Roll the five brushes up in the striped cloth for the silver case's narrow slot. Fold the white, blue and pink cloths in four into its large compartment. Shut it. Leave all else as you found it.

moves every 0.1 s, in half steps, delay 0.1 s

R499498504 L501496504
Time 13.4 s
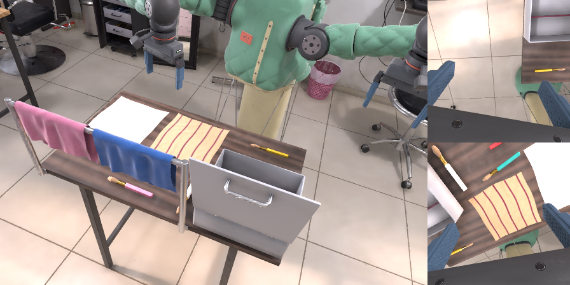C544 R477632455500600500420500560110e414593564 L624611403500600500420500560110e723585477

R499494504 L501492504
R501486504e505494488 L499486504e490482494
R500474502e505484488 L499476504e492470494
R499464502e503472489 L501464504e492460492
R499458504e503466489 L501456504e492454492
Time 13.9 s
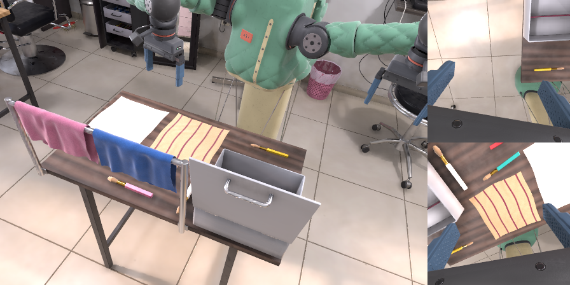C544 R477629454500600500420500560110e414590563 L624608403500600500420500560110e723582477

R499448504e505460488 L499448504e490446494
R501444504e507458488 L499442504e488442495
R501446504e507460488 L501446504e488444495
R499454502e505464488 L501454504e490450494
R499458502e505466488 L501456504e490452494
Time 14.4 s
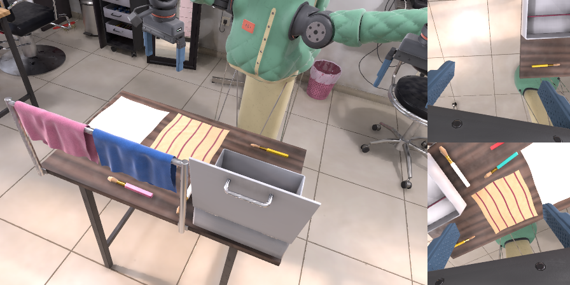C544 R477617455500600500420500560110e414579564 L624596403500600500420500560110e722570477

R499460502e505468486 L499458504e490454494
R501460504e505468486 L499458504e490454492
R499460504e503468487 L499460504e492454492
R499456504e503464489 L501456504e492450492
R499452504e505462488 L501452504e490448494
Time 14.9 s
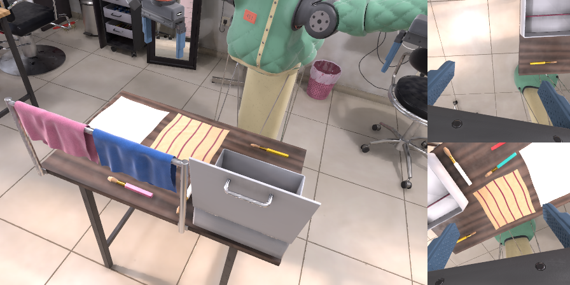C544 R477606454500600500420500560110e414568564 L624584403500600500420500560110e722560477

R501454504e505462488 L501452504e490450494
R501458504e505466486 L500458506e490452492
R499456502e505464486 L499456504e490450492
R499456502e505464486 L499456504e490450492
R499454504e505464488 L501452504e490448492
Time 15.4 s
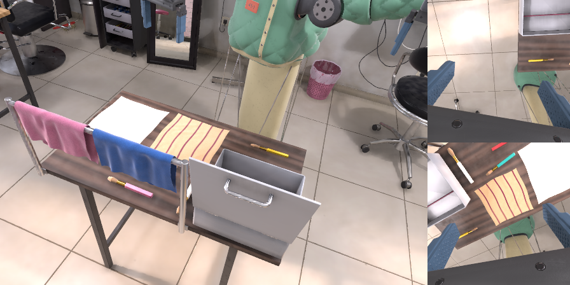C544 R477594454500600500420500560110e414557564 L624573403500600500420500560110e722549477

R501456504e505464486 L501454504e490450494
R501458504e505466486 L501456504e490452492
R499456504e505464486 L499456504e490450492
R499454504e505462488 L499454504e490448492
R499456504e505464486 L500456506e490450492
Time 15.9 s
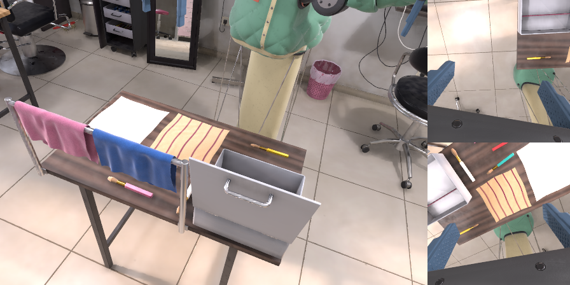C544 R477583454500600500420500560110e414546564 L624562403500600500420500560110e722538477

R499466504e505468486 L501464506e492456492
R499474504e503476487 L501474504e492464492
R501486504 L501486504
hold
hold
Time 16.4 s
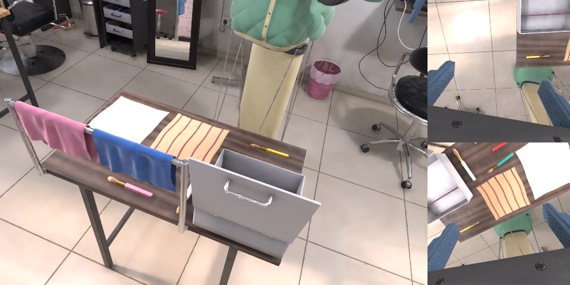C544 R477577455500600500420500560110e414538564 L624556403500600500420500560110e723530477

hold
hold
hold
hold
R503498503500500498500
R511500501499500494500
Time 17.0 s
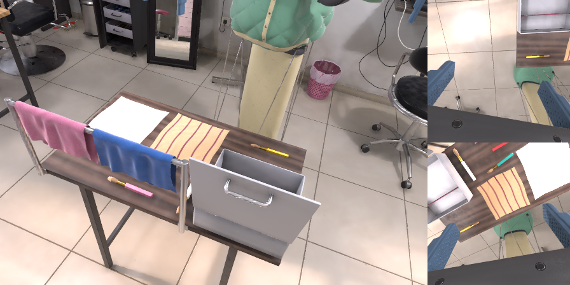C544 R477577454500600500420500560110e414538564 L624556403500600500420500560110e723530477

R516504500498502490500e503508489
R523504500497502486500e504504491 L499496504
R529504501496502484500e502508491
R537506499495504481500e501512489
R543506497496506476500e501516487
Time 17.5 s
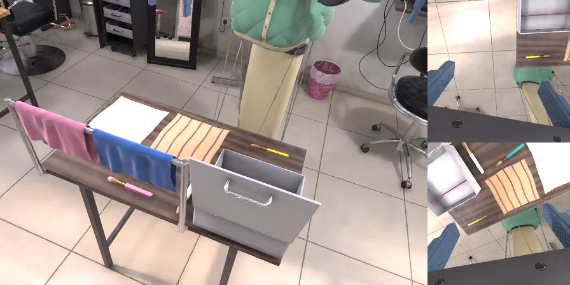C544 R482579454509600498421508561110e413539564 L624556403500600500420500560110e723530477

R549504498495508472500e499518490
R555504496494508469500e498518492
R557500496495510464500e498518492
R563496494496512462500e498520492
R564490494498514459500e498520492
